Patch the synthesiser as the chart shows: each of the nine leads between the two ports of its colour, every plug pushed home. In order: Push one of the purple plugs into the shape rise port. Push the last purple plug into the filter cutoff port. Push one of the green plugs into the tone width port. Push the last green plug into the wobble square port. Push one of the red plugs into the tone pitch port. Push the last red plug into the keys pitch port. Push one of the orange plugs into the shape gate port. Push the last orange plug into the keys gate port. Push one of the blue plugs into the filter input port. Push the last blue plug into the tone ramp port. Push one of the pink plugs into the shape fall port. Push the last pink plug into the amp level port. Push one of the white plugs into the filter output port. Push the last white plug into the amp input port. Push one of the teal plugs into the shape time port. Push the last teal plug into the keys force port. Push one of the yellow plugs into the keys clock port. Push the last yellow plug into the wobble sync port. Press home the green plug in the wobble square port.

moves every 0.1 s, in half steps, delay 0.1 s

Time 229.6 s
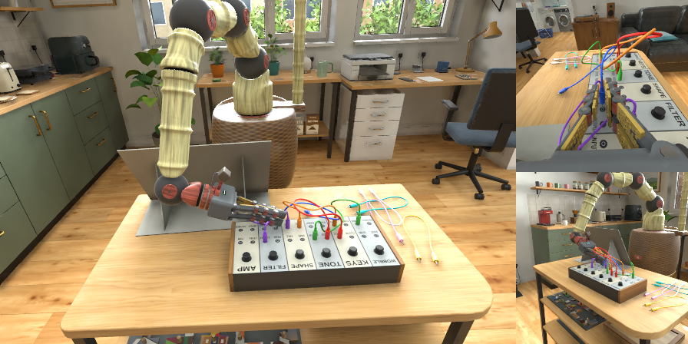C528 R505615404593536501502500400011e458499451

R495506504499500533500
R497504505500500537500
R498502504500500537500
R498498504500500537500
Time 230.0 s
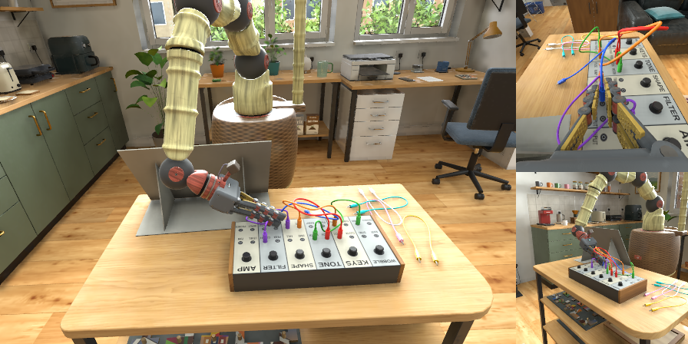C528 R504616404585552501501500400011e462490455

R497496505500498537500
R497496505500498534500
R497496505501500533500
R498496504501500536500
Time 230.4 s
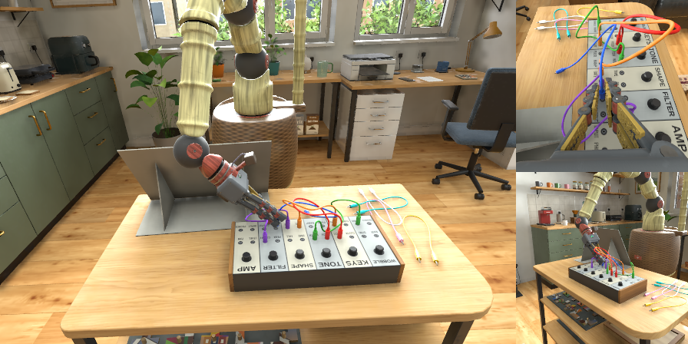C528 R504615404568573500501499400011e470478459

R501496504501500536500
R503496503501498536500
R503496503500500531500
R501496504500500521500
